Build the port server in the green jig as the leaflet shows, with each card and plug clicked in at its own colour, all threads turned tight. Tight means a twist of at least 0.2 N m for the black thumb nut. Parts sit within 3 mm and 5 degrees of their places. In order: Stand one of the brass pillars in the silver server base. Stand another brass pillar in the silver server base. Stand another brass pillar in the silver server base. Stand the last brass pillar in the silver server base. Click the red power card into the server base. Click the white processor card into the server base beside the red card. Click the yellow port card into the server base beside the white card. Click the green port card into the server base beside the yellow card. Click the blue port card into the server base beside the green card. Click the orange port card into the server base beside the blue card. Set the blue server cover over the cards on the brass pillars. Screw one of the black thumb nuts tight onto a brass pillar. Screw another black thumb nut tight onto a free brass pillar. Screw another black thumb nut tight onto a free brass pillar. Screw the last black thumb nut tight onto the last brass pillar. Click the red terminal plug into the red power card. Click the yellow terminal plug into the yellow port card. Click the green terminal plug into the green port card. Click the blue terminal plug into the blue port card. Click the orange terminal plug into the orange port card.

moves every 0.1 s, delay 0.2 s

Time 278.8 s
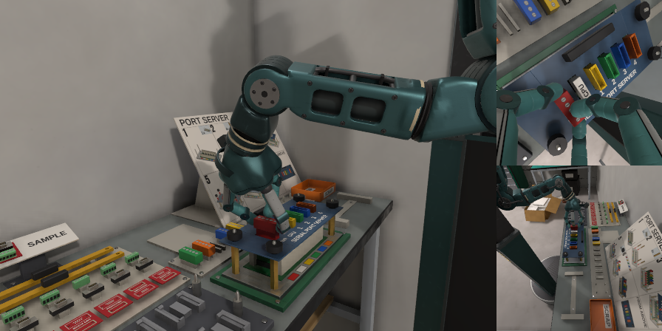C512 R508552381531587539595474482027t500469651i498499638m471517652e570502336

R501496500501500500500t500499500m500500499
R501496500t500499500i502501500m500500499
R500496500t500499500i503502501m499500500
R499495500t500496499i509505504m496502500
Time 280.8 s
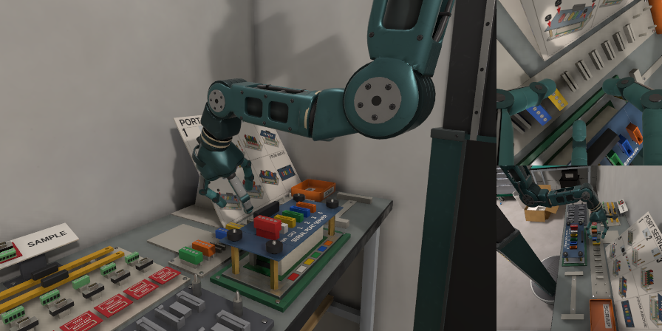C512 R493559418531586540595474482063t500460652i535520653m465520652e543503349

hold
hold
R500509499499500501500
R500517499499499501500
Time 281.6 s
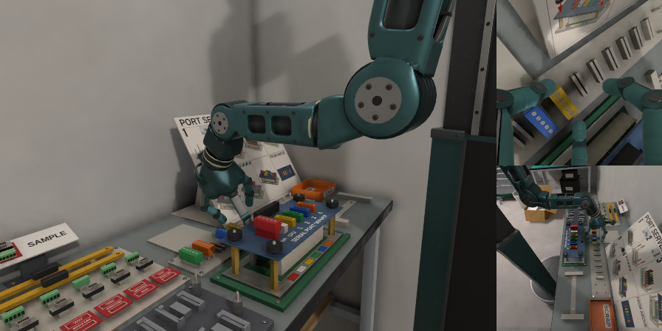C512 R493568418530587540595475483063t500460652i535520653m465520652e542503350

Rt500511500i489494500m510494500
Rt500504499i495497498m506497498
Rt500513494i485491492m519489491
R501501500t500523489i476486484m531482483
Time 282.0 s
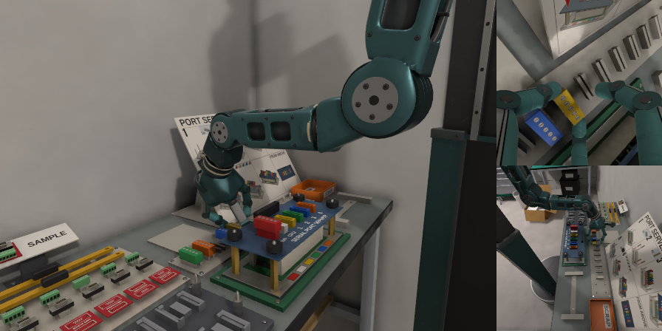C512 R493570418529587540595475483046t500467653i523513653m470517654e542503350

R500499500t500527488i476486484m533481481
R500490500i487493492
R500479500i498499500
R501467499i503502504
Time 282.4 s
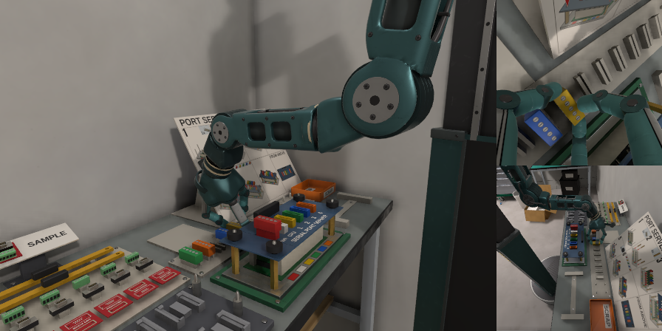C512 R493569418530587540595475483027t500468652i499500637m472516652e543503350

R502458498
R506458494i501500501
R512463488
R519472481
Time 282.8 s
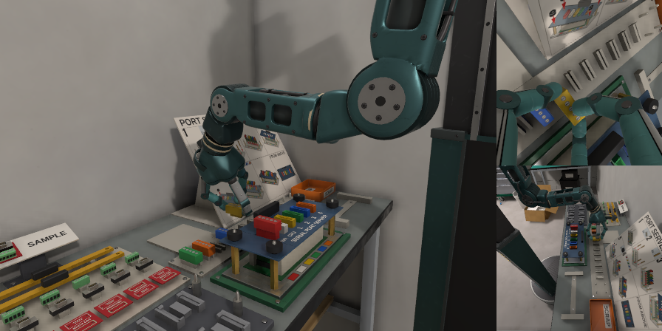C512 R494554417529587540596476483027t500468652i501500640m472516652e544503348

R526481475500501500500
R532491468
R536498464
R535501466
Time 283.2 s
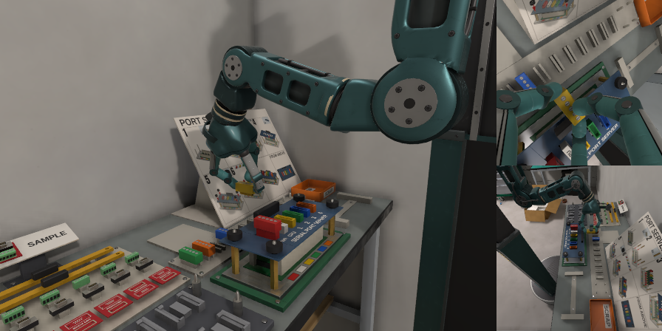C512 R503543408529587540596476483027t500468652i501500640m472516652e555504339

R528503472
R517509483
R507514493
R502510499
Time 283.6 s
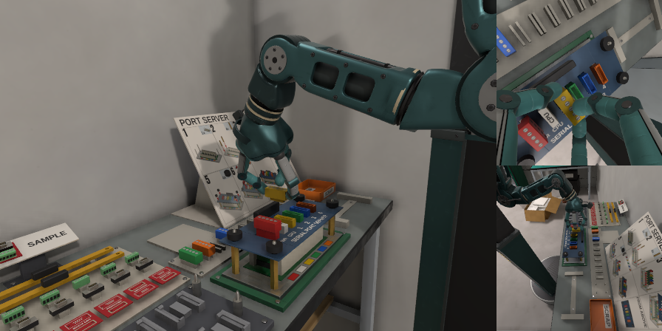C512 R516544394529587540596476483027t500468652i501500640m472516652e569501329

hold
hold
hold
R499504500500501499500
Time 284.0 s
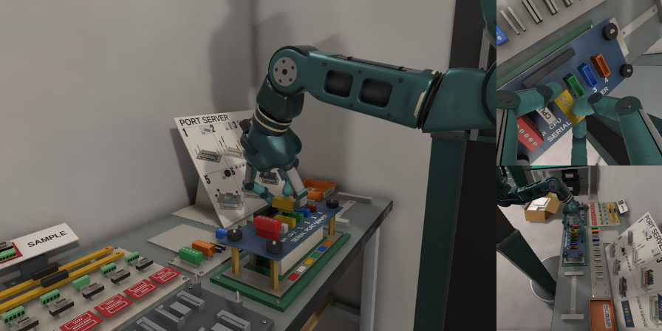C512 R517547393529587540595476482027t500468652i501500640m472516652e570501328

R499508499
R499509499500501500500
R500508500
R500507500
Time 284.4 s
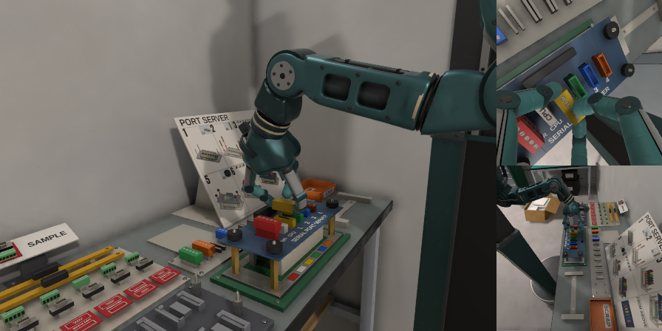C512 R517549393530587539595475481027t500468652i501500640m472516652e570501329

R500507500
R501509500
R501512500
R501513501
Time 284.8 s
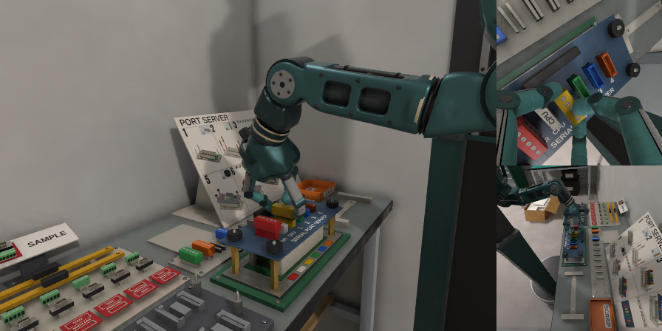C512 R517551393530587540595476481026t500468651i501500640m472516652e570501329

R501513500
R501513500
hold
hold
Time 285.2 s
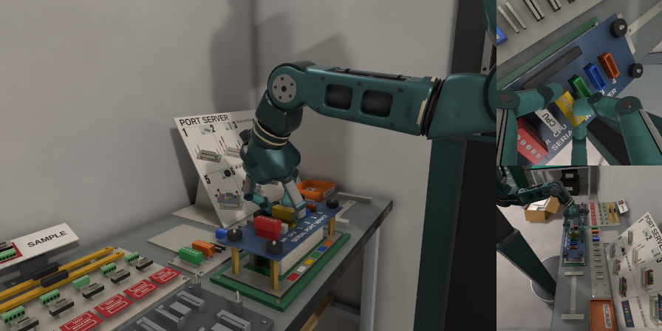C512 R517553393530587540595476481026t500469651i500500640m471517651e570501329

R501503500
R501497500t500518493m525486489
R501496501t500507498m509495498
R501496501t500500499m500500499
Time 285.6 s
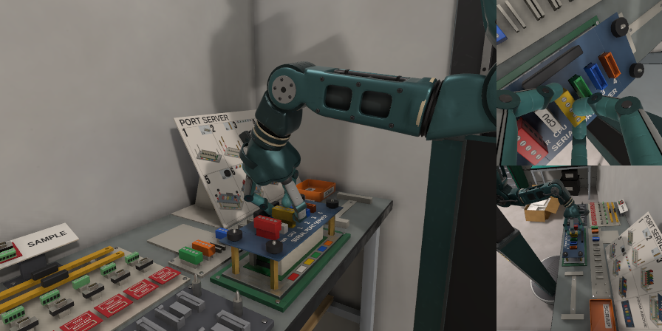C512 R517552393530587539595476481026t500469651i500500640m471517651e570501329

R501496500t500499499i501501500m500500499
R501496500t500499499i502501500m500500499
R500496500t500499500i503502501m499500500
R499495500t500496500i509505504m496503500
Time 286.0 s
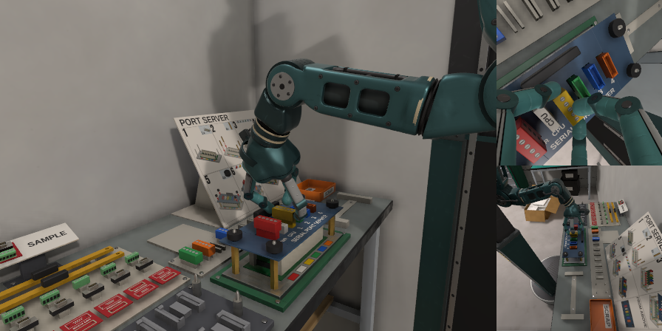C512 R517551393530587539595475481030t500466651i501500640m469518651e570501329

R498488499t500492501i521512509m493504501
R495482499t500496501i522513509m497502501
R484485498t500497501i521512507m497502501
R470493497t500501500i514508504m500500501
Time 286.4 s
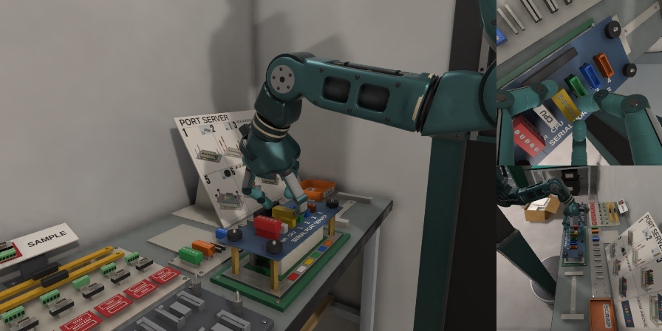C512 R517547393530587539595475481049t500460652i515509646m465520652e569501330

R456499497i509505502m501499500
R447501496i505503501m502499500
R443502495500499500500
R445502495
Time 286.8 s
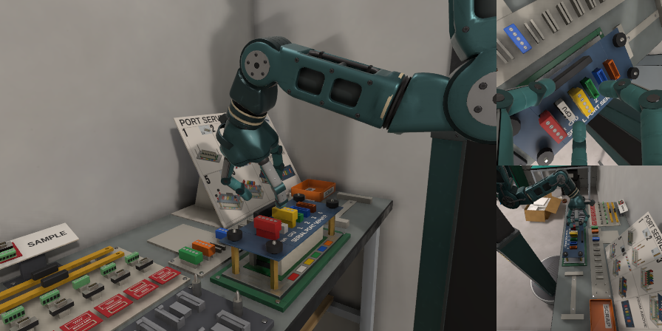C512 R502544392531587539595475481063t500460652i532519652m464521653e557504339

R450505495
R456510495
R471523497500499500500
R485534499
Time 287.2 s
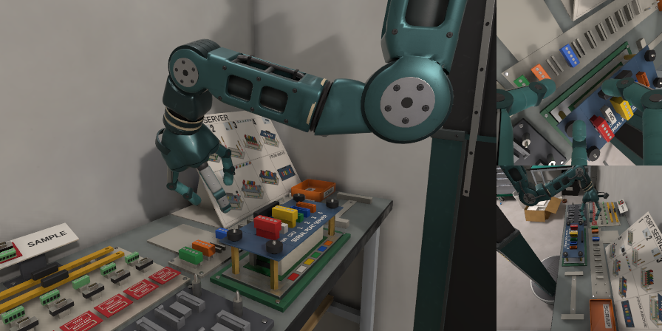C512 R478546390531586540595475481063t500460652i534520652m465520653e538503346

R495534500
R499525500
R501514500
hold
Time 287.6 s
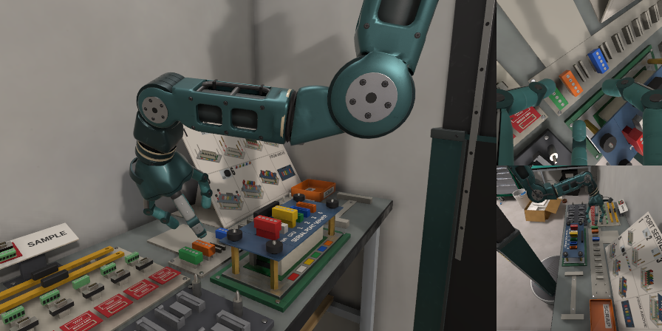C512 R472559390531586540595474482063t500460652i534520652m465520653e535502346

hold
hold
R500509499
R500517499
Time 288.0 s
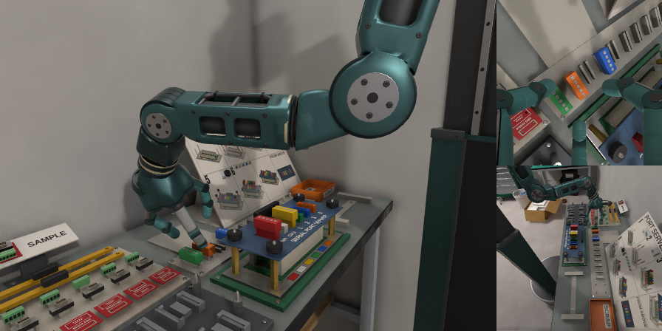C512 R472561390530586540595475482063t500460652i534520652m465520653e535502346

R500519499
R500517500t500502501i498499501m503498500
R500510500t500508501i493496501m508496500
R500504500499500501500t500512500i490494500m511494500
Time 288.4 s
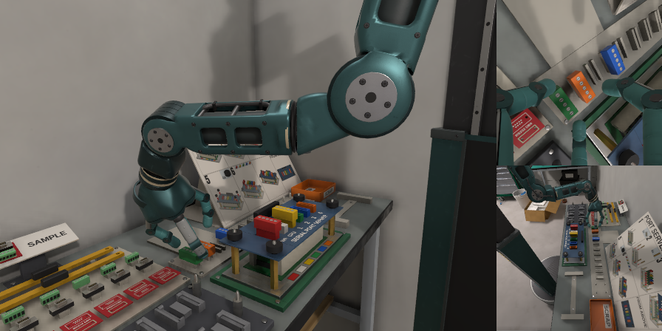C512 R472568390531586540595475482063t500460652i534520652m465520653e534502346

Rt500513500i489494500m511494500
Rt500505498i495497498m506496498
Rt500515494i485491493m520489491
Rt500525488i476486485m531482482
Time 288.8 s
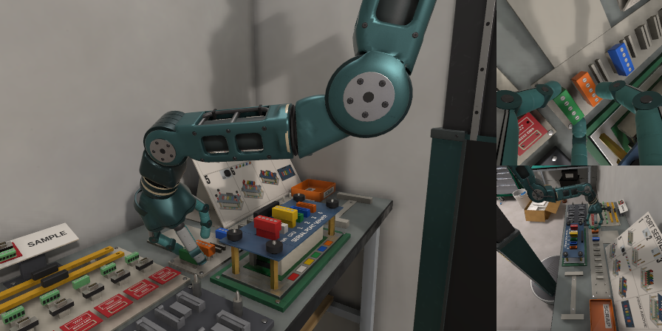C512 R472570390530587539595475483046t500467654i524514653m470517654e534502347

R500499501t500528487i476486484m534480480
R500490500i486492490
R502480500i497498500
R508471502i503502504
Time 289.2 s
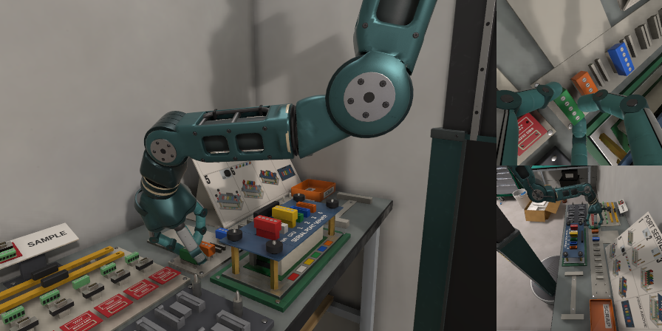C512 R472569390530587539595475483026t500468652i500500638m472516653e535502346

R516466504
R529468506i501500500
R541472508
R548476510
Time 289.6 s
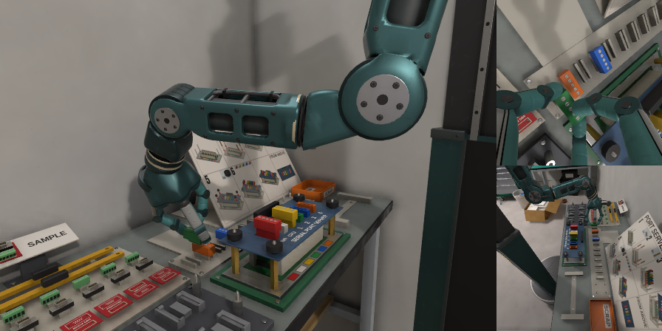C512 R477556391529587539596476483027t500469652i501500640m472516653e542503345

R551478511
R551479511
R550479511
R548480510
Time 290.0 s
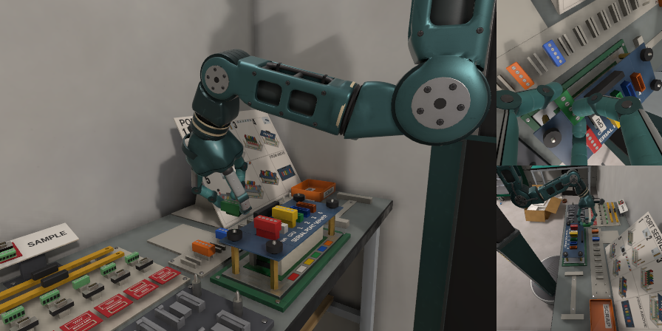C512 R498546395529587539596476483026t500469652i500500639m472516653e558504338

R544484509
R532498507
R519513504
R508521502
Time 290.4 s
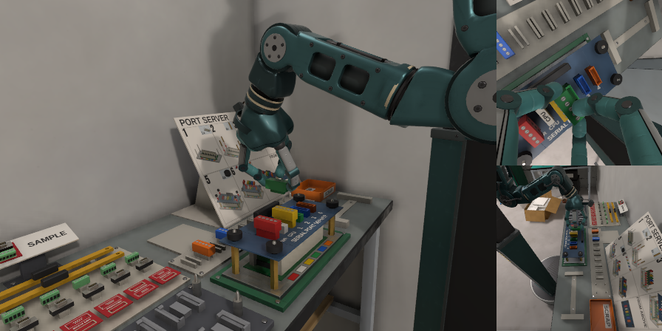C512 R519538398529587539596476483026t500469652i500500639m472516653e565502329

R502522501
R500514500
R500505500
hold
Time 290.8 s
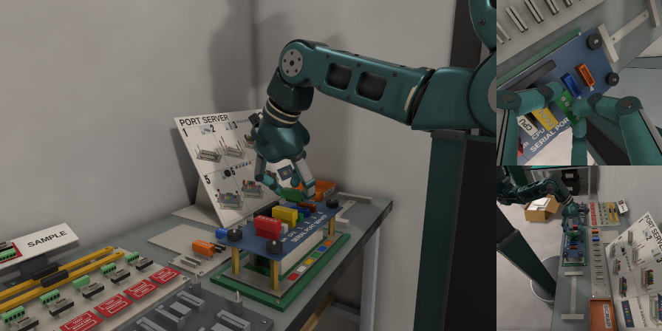C512 R522547399530587539595475483026t500469652i500500639m472516653e567501326

hold
R499504500
R498507499500500499500
R498507500
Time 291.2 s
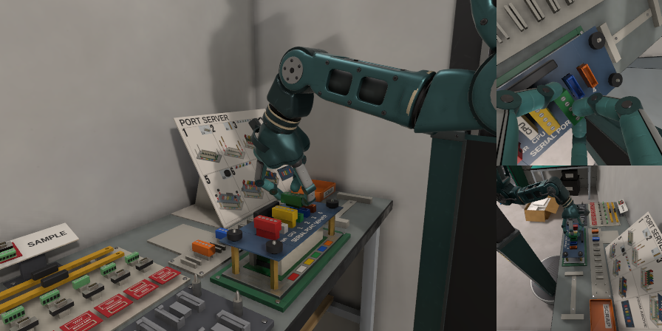C512 R522548399530587539595475483026t500469652i500500639m472516653e567501326

R499507500m534482480
R501507500m534482480
R501507500m534482480
R501510500t500525489m534482480
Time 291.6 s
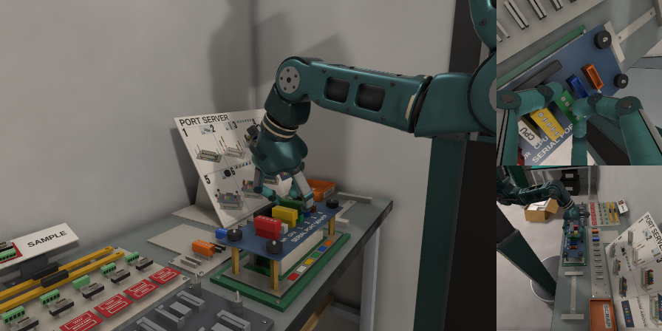C512 R521550399530587540595475483026t500469652i500500639m472516652e567501327

R501512500m534482481
R501513500t500526489
R501514500
R502513500499501499500
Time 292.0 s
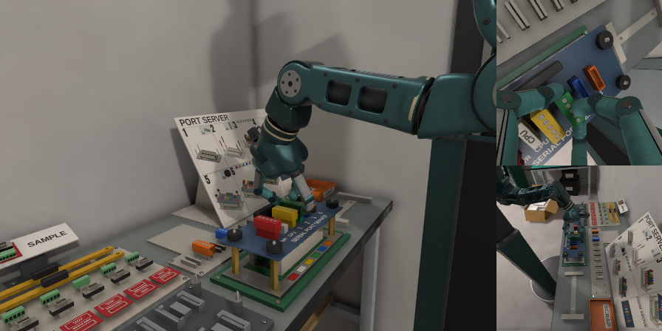C512 R521552399529587540595476483026t500471651i500500639m470517651e567501327

hold
hold
R501514499
R501515500
hold
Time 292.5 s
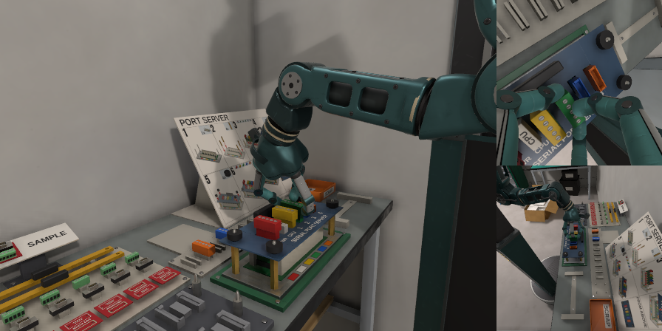C512 R521552399529587540595476482026t500471651i500500639m470517651e567501326

R501515500
hold
hold
R501503500
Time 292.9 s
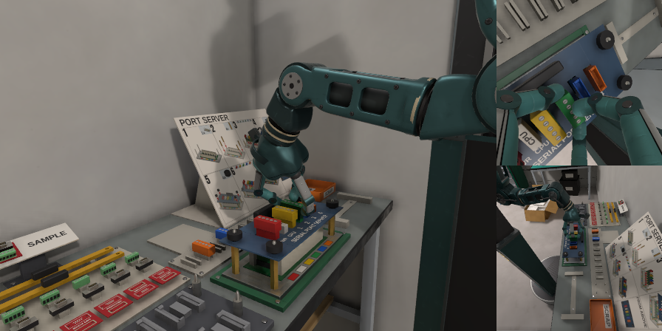C512 R521553399529587540595476482026t500470651i500500639m471517650e567501327

R501496500t500519493m526485490
R501496501t500507497m509495497
R501496500t500500499m500500499
R501495500t500500499i501501500m500500499
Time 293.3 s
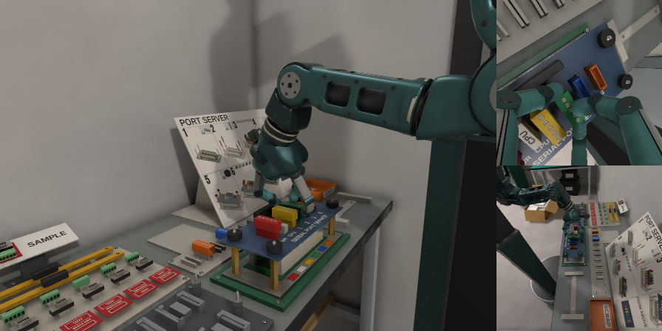C512 R521552399530587538595475482027t500469652i500500639m470517652e567501326

Rt500500499i502501500m500500499
R500496499t500499500i503502501m499500500
R500494500t500496500i509505504m496503500
R499488500t500492501i522513510m492504501
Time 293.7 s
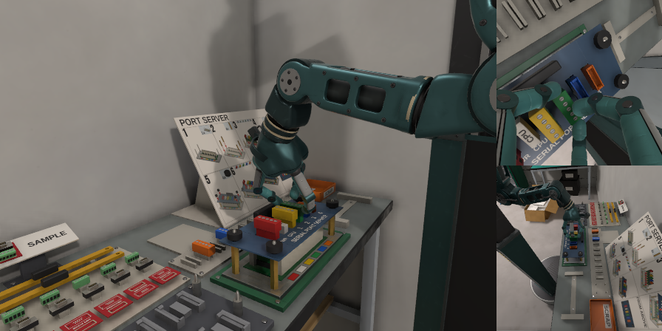C512 R522550399531587539595475482031t500466651i501501639m469518651e567501326

R498482500t500496501i522513510m497502501
R491481502t500497501i521512508m497502501
R482484506t500501500i514508504m500500501
R468493511i509505502m501499500
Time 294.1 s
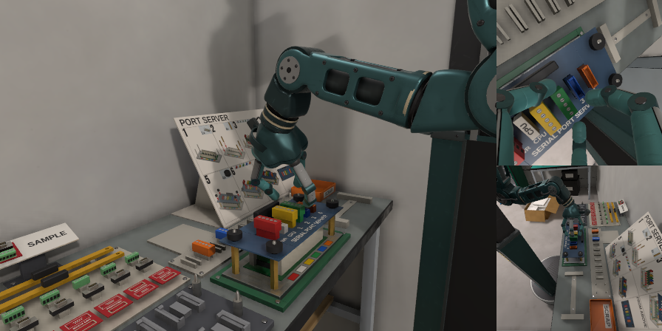C512 R521544399530587539595475482055t500460652i522513649m463521652e565502328

R457503515m503498500
R452506516t500499500
R453507515t500499500
R459511513i501501500
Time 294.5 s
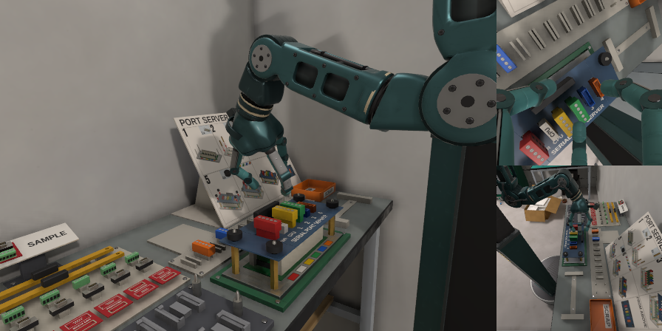C512 R506542405531587539595474482062t500461652i533519652m464521652e553504341

R467517510501499501500
R479528506
R491535503
R498531501
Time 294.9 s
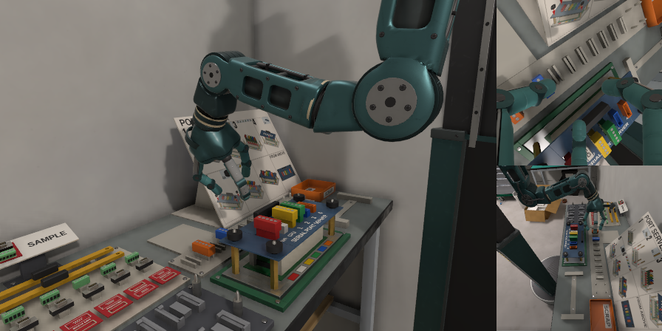C512 R489549410531586540595474482063t500460652i534520652m466520652e542503348

R500523500
R500512499
hold
hold
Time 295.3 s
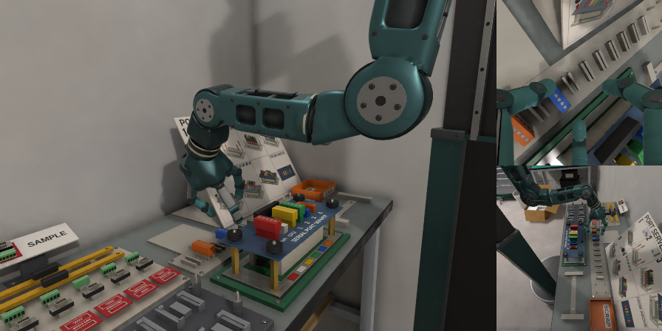C512 R488561411531586540595475482063t500460652i534520652m466520652e542503348

hold
R501509500
R501518500
R501520500499499501500
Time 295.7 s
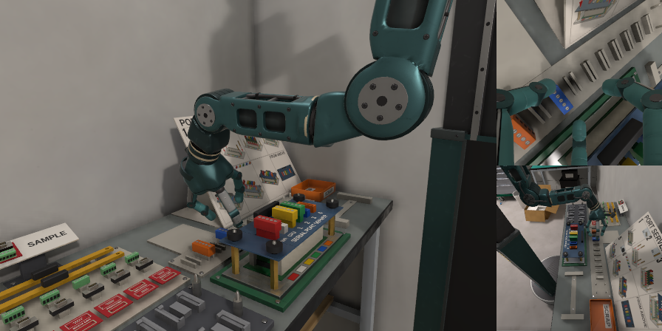C512 R488562411530587540595475482063t500460652i534520652m466520652e542503348

R500517500t500503500i498499500m502499500
R500511500500500500500t500508500i493496500m507496500
Rt500512500i490494500m510494500
R500501500t500512500i490494500m510494500
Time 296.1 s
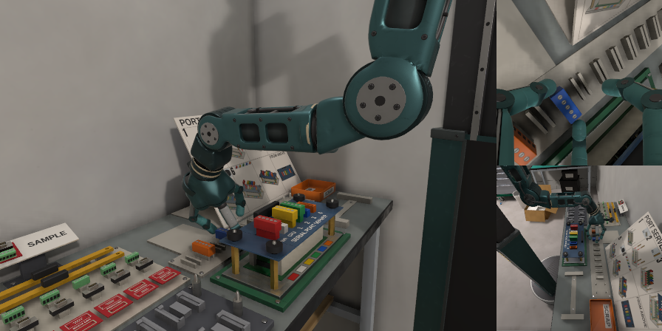C512 R488570411530587540595475483057t500463652i532518652m468519652e542503348

Rt500499500i490495501m499500500
Rt500510496i491495496m514492494
Rt500521491i481489489m526485487
Rt500529487i475486482m535480480
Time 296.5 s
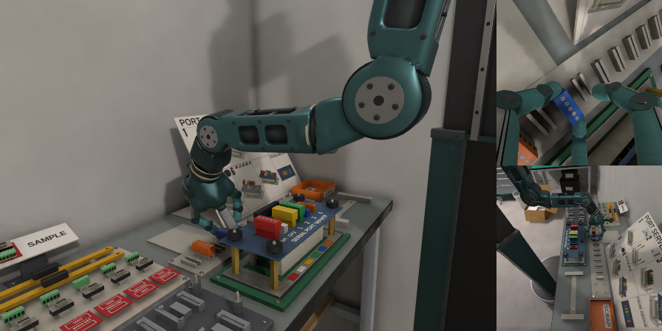C512 R488570411530587540595475483043t500467653i520511652m470517653e542503349

Ri482490487
R500495500i493496496
R500487500i502501503
R501476500
